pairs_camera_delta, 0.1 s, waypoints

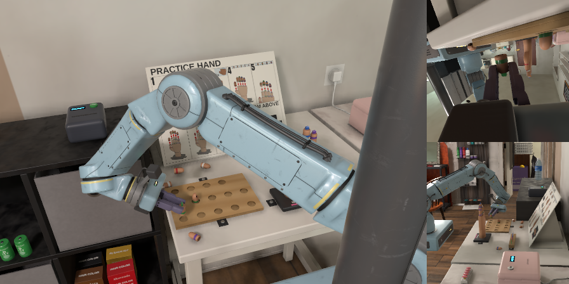R -83 155 833, 91 39 11, 11 -50 86, 16. Base. Camera 608, -3 -86 -51

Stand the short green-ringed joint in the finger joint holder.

position x=-2 y=+7 z=+3 rotation rx=-0.1 ry=+0.3 rz=-0.3 grip=-6 | base forward=+0 left=+1 turn_left=+0.0
